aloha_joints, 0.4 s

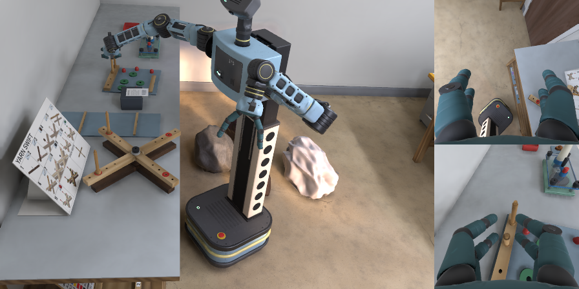R joints 89 77 -124 50 -123 63 13, 323 -831 142, -24 -73 -64, -95 32 0, 28, tips 19 -22 131, 19 22 131, -19 22 131, -19 -22 131. L joints 131 91 -91 114 -97 109 -23, 402 469 436, 42 24 -88, 73 -67 16, 112, tips 19 66 131, 19 -66 131, -19 -66 131, -19 66 131. Torso joints 756. Base. Camera 1076 1238 1196, -48 -63 -61, -83 56 7
[2.294, 1.588, -1.582, 1.994, -1.699, 1.908, -0.404, 1.00, 0.019, 0.066, 0.131, 0.019, -0.066, 0.131, -0.019, -0.066, 0.131, -0.019, 0.066, 0.131, 1.552, 1.342, -2.159, 0.869, -2.140, 1.104, 0.226, 0.25, 0.019, -0.022, 0.131, 0.019, 0.022, 0.131, -0.019, 0.022, 0.131, -0.019, -0.022, 0.131, 0.756, 0.000, 0.000, 0.000]

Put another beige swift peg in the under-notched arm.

[2.294, 1.588, -1.582, 1.995, -1.699, 1.908, -0.404, 1.00, 0.019, 0.066, 0.131, 0.019, -0.066, 0.131, -0.019, -0.066, 0.131, -0.019, 0.066, 0.131, 1.515, 1.322, -2.163, 0.844, -2.115, 1.077, 0.239, 0.11, 0.019, -0.012, 0.131, 0.019, 0.014, 0.131, -0.019, 0.014, 0.131, -0.019, -0.014, 0.131, 0.756, 0.000, 0.000, 0.000]
